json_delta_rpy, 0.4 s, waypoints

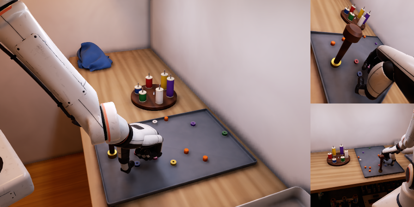R 463 -223 23, 3 1 -100, 98 22 3, 12, tips 24 43 155, 25 90 156, 8 62 106, -14 57 94, -31 55 85. Base. Camera 112 -676 603, 58 62 -53, 73 -68 1

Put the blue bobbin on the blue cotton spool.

{"arm": {"position": {"x": 6.7, "y": 1.5, "z": -18.1}, "thumb": {"thumb_x": 0.4, "thumb_y": -0.2, "thumb_z": -0.3}, "index": {"index_x": -0.2, "index_y": -0.3, "index_z": 0.1}, "middle": {"middle_x": -0.2, "middle_y": 0.0, "middle_z": 0.1}, "ring": {"ring_x": 0.4, "ring_y": 0.0, "ring_z": 0.1}, "little": {"little_x": 0.3, "little_y": 0.1, "little_z": -0.1}}, "base": {"forward": -0.2, "left": -0.2, "turn_left": 0.0}}
